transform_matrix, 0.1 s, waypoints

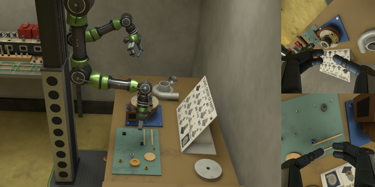R 398 -271 99, 5 21 -98, 21 95 22, 19, tips 0 -19 129, 12 18 131, -12 18 131. L 351 140 322, 13 -58 -81, 60 69 -40, 21, tips 0 19 129, 12 -18 131, -12 -19 130. Base. Camera 341 -1667 1184, 2 85 -53, 100 0 4
right matrix: -0.976 0.210 0.052 0.398 0.216 0.953 0.210 -0.271 -0.005 0.216 -0.976 0.099; gripper: 0.019; thumb: 0.000 -0.019 0.129; index: 0.012 0.018 0.131; middle: -0.012 0.018 0.131
left matrix: -0.787 0.604 0.125 0.351 0.436 0.689 -0.579 0.140 -0.436 -0.401 -0.805 0.322; gripper: 0.021; thumb: 0.000 0.019 0.129; index: 0.012 -0.018 0.131; middle: -0.012 -0.019 0.130
base: 0.000 0.000 0.000

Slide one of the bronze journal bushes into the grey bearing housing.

right matrix: -0.874 0.477 0.095 0.388 0.487 0.855 0.178 -0.314 0.003 0.202 -0.979 0.087; gripper: 0.018; index: 0.012 0.018 0.130; middle: -0.012 0.017 0.131
left matrix: -0.786 0.606 0.121 0.352 0.444 0.690 -0.572 0.141 -0.431 -0.396 -0.811 0.322; index: 0.012 -0.019 0.131; middle: -0.012 -0.018 0.130
